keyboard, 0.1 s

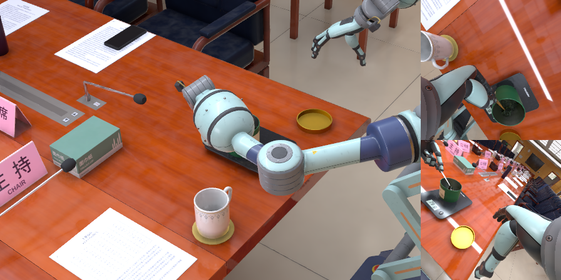R 309 1076 1661, 1 100 0, -92 1 40, 96, tips 15 -21 117, 21 115 119, 4 116 120, -13 115 117. L -11 1155 1454, 50 55 67, 23 -83 51, 0, tips 17 -41 124, 17 -53 125, 7 -45 63, -10 -44 56. Camera 2041, -3 63 78, 100 5 0

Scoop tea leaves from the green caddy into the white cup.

L> a5 f1 s3 i3 l3
